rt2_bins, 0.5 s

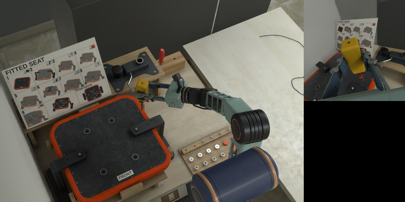R 557 81 478, 71 60 -37, 65 -76 1, 41. Base. Camera -265 526 1865, 46 -27 -84, -47 -88 3

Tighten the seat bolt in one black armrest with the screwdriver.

0 99 160 113 128 128 143 204 128 128 128
